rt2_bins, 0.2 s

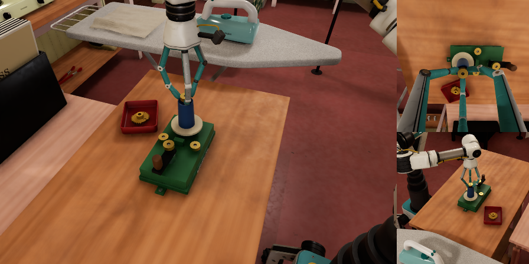R 568 -69 168, 0 0 -100, 40 92 0, 24, tips 0 -18 199, 16 9 200, -16 9 200. Camera 286 424 598, 32 -64 -70, -90 -44 -1

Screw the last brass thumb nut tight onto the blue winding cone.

0 128 128 128 128 128 169 217 128 126 128 130 129 128 126 129 128
